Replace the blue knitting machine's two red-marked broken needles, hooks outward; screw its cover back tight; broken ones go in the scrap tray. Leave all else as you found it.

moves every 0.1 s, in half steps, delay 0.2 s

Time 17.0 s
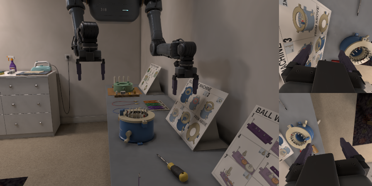C513 R447538486500600500402500483094e415504568 L558558501500600500401500483094e532504588

hold
R500506500 L500506500
R500520500e500518500 L500520500e500518500
R500536500e500536500 L500534500e500536500
R499542502e500544500 L499542502e500544500
R500538500e500542500 L500538500e500542500
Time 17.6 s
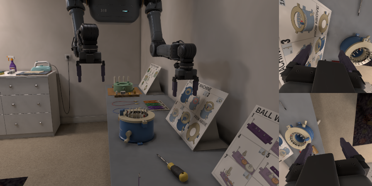C513 R447543486500600500402500483094e415508569 L558562501500600500402500483094e531508588

R500528500e501534498 L500528500e500534500
L500512500
hold
hold
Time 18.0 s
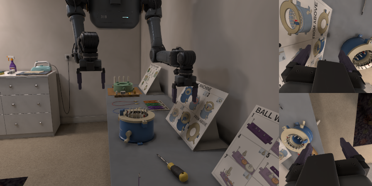C513 R447548487500600500402500483094e415515568 L558568502500600500402500483094e532515588

hold
R500502500
hold
B504498501
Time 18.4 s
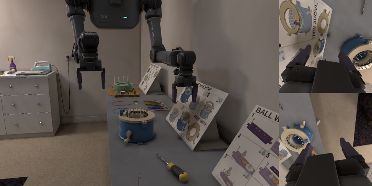C513 R447548487500600500402500483094e415514569 L558568501500600500402500483094e532514588

B511496504
B519492506
B527489509
B534487511
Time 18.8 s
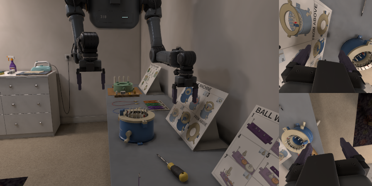C513 R448549482500600500402500482094e414514563 L559568498500600500402500482094e531514584

B541484513
B546482515
B551480517
B556478518
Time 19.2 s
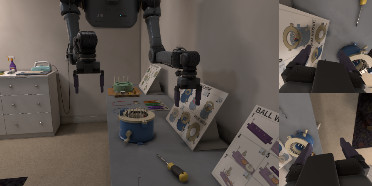C513 R449549463500600500403500478094e413514543 L559568483500600500402500478094e528514568

B559477519
B561476520
B563476521
B564476521
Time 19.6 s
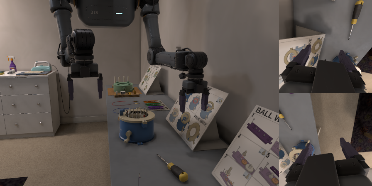C513 R453549435500600500404500472094e412514513 L562568462500600500404500472094e526514545

B563475520
B562476520
B560477520
B556478519
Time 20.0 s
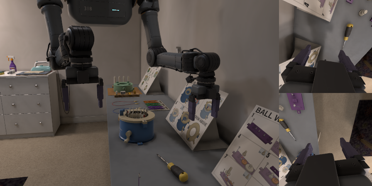C513 R459549405500600500406500466094e413514480 L566569439500600500406500466094e525514519

B552479517
B547482515
B541484513
B535486511
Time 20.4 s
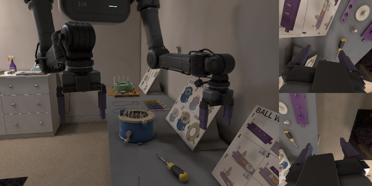C513 R466548380500600500408500461094e416514452 L571568419500600500408500461094e525514498

B528489509
B521492507
B513495505
hold
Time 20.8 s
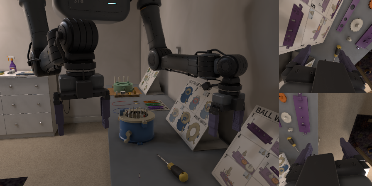C513 R470548366500600500409500458094e418514437 L574568409500600500409500458094e526514486

hold
hold
hold
hold
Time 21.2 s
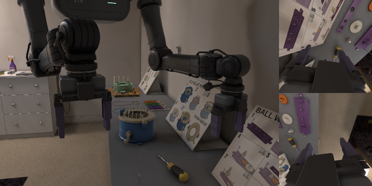C513 R471549365500600500409500458094e419514436 L574569409500600500409500458094e526514485

hold
R496484489485502493466 L483510512500500500464
R490468477468504485500 L463520524
R479454468452506480500 L441532540
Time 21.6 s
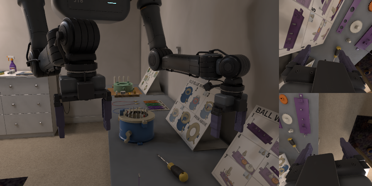C513 R471547364502600495409500458094e417515437 L573569409500600500409500458094e525515486

R478438457441508474500 L433538546
R482426458440506470500 L427540550
R488420460439504467500 L429538548
R497408465437498463500e345464454 L426540548
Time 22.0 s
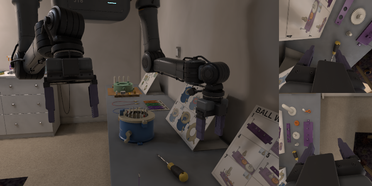C513 R466534356518588455407501463065e396517439 L559577419500600500409500458058e516519499

R505388474435488456500e352446452 L418546552500502500500
R518376496439478452500e377446472 L416546558
R534380532452464454500e408456496 L422542553
R548400566471452462500e427458499 L438534543
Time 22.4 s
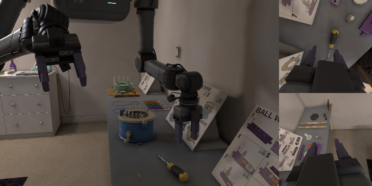C513 R468510351546548425412510453060e365508430 L541587431500600500409500459058e508520514

R553434598495444473500e433448478 L456524529
R547470611515442484500e447442458 L472516519
R535502604529448495500 L488506508
R524518585534458502500
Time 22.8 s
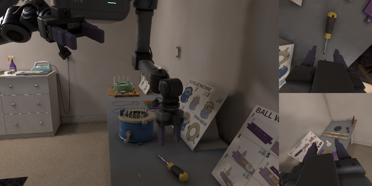C513 R479495371580530448441524423060e350497426 L530592438500600500409500459058e504518523

R516518564528470504500
R509514540519480505500
R504508518510490503500
hold
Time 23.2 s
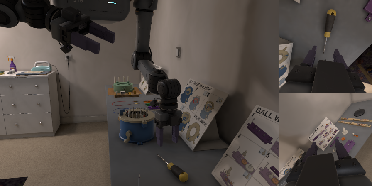C513 R483498386589539475459539418060e349491419 L530593439500600500409500459058e504518523

hold
hold
L506516487
L510534475
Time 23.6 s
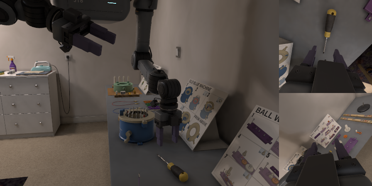C513 R483498387589540477460540418060e349491418 L530592439500600500409500459058e504518523

L513542467
L513542467499500502500
L510536475
L507528485
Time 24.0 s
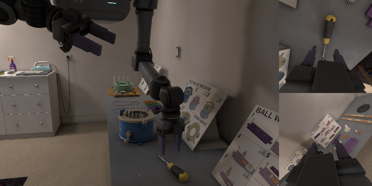C513 R483498386589540477460540418060e349491418 L533601432500600500409500459058e505519513

R500500500 L503524492
L502522494
L501524498
L500524500
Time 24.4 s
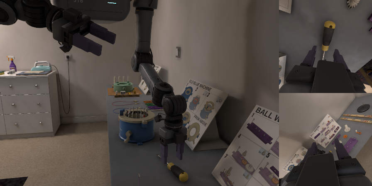C513 R483498386589540477460540418060e349491418 L534607430499600500409499459058e505519509

L500522500
L500522500
L500522500
L500520500
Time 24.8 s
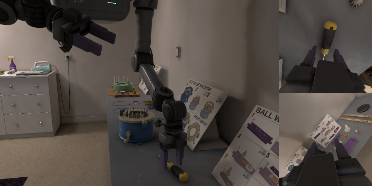C513 R483498386589540477460540418060e349491418 L534612429500600500409500459058e505519506

L500512500
hold
hold
L500500500500500500460
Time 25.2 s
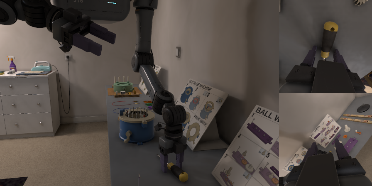C513 R483498386589540477460540418060e349491418 L534615429500600500409499459058e506519505

L500500500500500500460
L500500500500500500460
hold
L499500502500500500460
L500500500500500500470
hold
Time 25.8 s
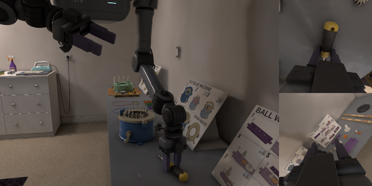C513 R483498386589540477460540418060e349491418 L534615429500600500409499459027e506519505

L500500500
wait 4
L500478500
L500452497
L497428490495506496500
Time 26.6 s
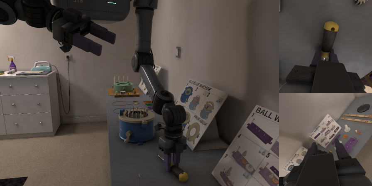C513 R483498386589540477460540418060e349491418 L534613430500600500409499459026e505519506

L495410481491518493500
L489400463478536485500
L482394442467552477500
L474390433464558474500
